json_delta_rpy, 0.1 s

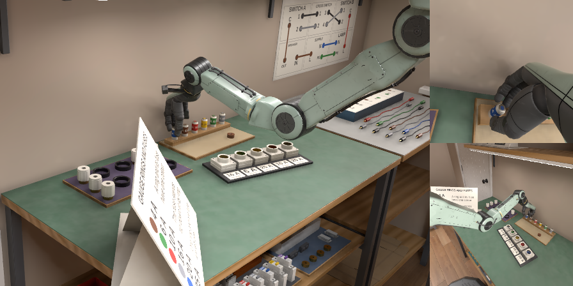R 809 -135 61, 0 0 -100, 79 -62 0, 28, tips 20 33 148, 31 80 150, 8 80 150, -13 49 80. Base. Camera -130 1282 723, 45 -81 -38, -86 -51 8

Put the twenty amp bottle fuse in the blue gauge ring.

{"arm": {"grip": 0.17, "index": {"index_x": 0.0, "index_y": -1.0, "index_z": 0.0}, "middle": {"middle_x": 0.0, "middle_y": -1.0, "middle_z": 0.0}}}
